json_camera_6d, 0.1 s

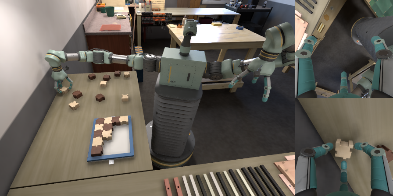R -600 -71 1093, -9 76 64, 74 48 -47, 63, tips 0 -39 147, 34 20 147, -34 20 147. L 479 -47 714, -2 76 65, -98 -15 14, 142, tips 0 82 147, 71 -41 147, -71 -41 147. Base. Camera 703, 3 -76 -64
{"right": {"position": [-0.600, -0.071, 1.093], "rotation": [0.665, -0.434, 0.608, 0.742, 0.478, -0.470], "gripper": 0.063, "thumb": [0.000, -0.039, 0.147], "index": [0.034, 0.020, 0.147], "middle": [-0.034, 0.020, 0.147]}, "left": {"position": [0.479, -0.047, 0.714], "rotation": [-0.206, 0.628, -0.750, -0.978, -0.151, 0.142], "gripper": 0.142, "thumb": [0.000, 0.082, 0.147], "index": [0.071, -0.041, 0.147], "middle": [-0.071, -0.041, 0.147]}, "base": [0.000, 0.000, 0.000]}

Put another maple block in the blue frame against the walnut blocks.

{"right": {"position": [-0.600, -0.065, 1.097], "rotation": [0.665, -0.430, 0.611, 0.742, 0.473, -0.475], "gripper": 0.063, "thumb": [0.000, -0.039, 0.147], "index": [0.034, 0.020, 0.147], "middle": [-0.034, 0.020, 0.147]}, "left": {"position": [0.479, -0.047, 0.714], "rotation": [-0.206, 0.629, -0.750, -0.978, -0.152, 0.141], "gripper": 0.142, "thumb": [0.000, 0.082, 0.147], "index": [0.071, -0.041, 0.147], "middle": [-0.071, -0.041, 0.147]}, "base": [0.000, 0.000, 0.000]}
